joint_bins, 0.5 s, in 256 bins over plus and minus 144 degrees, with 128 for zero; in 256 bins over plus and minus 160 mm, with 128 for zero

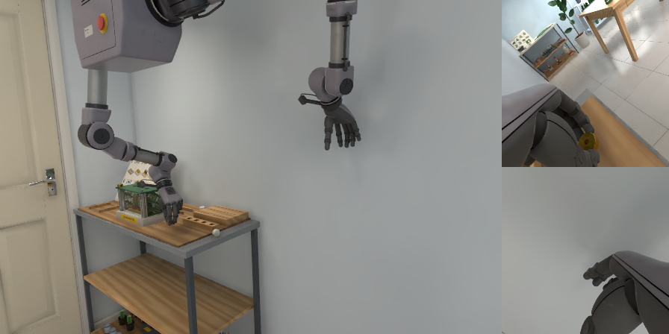R joints -65 130 103 -25 -22 154, 487 -387 366, 0 0 -100, 100 0 0, 96, tips 15 -12 123, 26 105 124, 5 106 125, -16 106 122, -40 102 103. L joints -13 5 84 42 -82 -110, 228 210 67, -1 0 -100, 19 98 0, 19, tips 15 -30 124, 22 -63 125, 5 -63 125, -12 -42 56, -27 -38 52. Torso joints 785. Base. Camera -472 -864 453, 74 66 -14, 66 -75 -4

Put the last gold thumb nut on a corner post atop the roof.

128 128 128 128 128 128 255 128 128 128 128 128 128 128 128 128 128 128 128 128 128 128 118 133 139 134 146 152 11 128 132 130 128 126 130 128 126 129 128 128 128 128 127 127 128 128 128 128
